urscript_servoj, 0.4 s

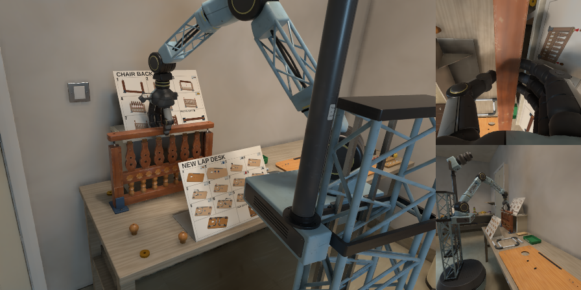R joints -41 33 -13 92 5 54 16, 683 368 1076, 7 -2 -100, 98 19 6, 40, tips 0 -35 175, 30 28 178, 0 29 178, -30 29 178. Torso joints 534. Base. Camera -518 640 1469, 85 -38 -35, -39 -92 6
servoj([-0.7072, 0.5733, -0.2194, 1.5970, 0.0883, 0.9362, 0.2855])
rq_move(188)
set_thumb([0.000, -0.035, 0.175])
set_index([0.030, 0.028, 0.178])
set_middle([0.000, 0.029, 0.178])
set_ring([-0.030, 0.029, 0.178])
set_torso([0.534])
set_base([0.000, 0.000, 0.0000])

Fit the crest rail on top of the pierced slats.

servoj([-0.7195, 0.5797, -0.2287, 1.5935, 0.0719, 0.9364, 0.2994])
rq_move(213)
set_thumb([0.000, -0.009, 0.166])
set_index([0.030, 0.015, 0.174])
set_middle([0.000, 0.016, 0.174])
set_ring([-0.030, 0.015, 0.174])
set_base([0.000, 0.000, -0.0003])
